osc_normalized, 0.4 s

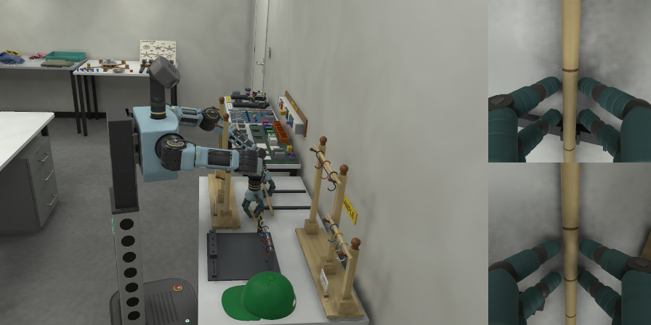R 477 -45 9, 0 0 -100, -100 10 0, 16, tips 19 -16 131, 19 17 131, -19 16 131, -19 -17 131. L 610 108 17, 26 -6 -97, -94 23 -26, 16, tips 18 15 131, 19 -17 131, -19 -17 131, -19 17 131. Base. Camera -175 -1638 1060, 32 85 -42, 94 -33 5

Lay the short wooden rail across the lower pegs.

[0.000, 0.000, 0.000, 0.000, 0.000, 0.000, 1.00, 0.000, 0.016, 0.001, 0.000, -0.033, 0.000, 0.000, -0.005, -0.005, 0.000, -0.004, 0.001, 0.000, 0.000, 0.000, 0.000, 0.000, 0.000, 0.81, 0.000, 0.000, 0.004, 0.000, -0.005, 0.001, 0.000, 0.031, 0.000, 0.000, -0.033, 0.000, 0.000, 0.000, 0.000]
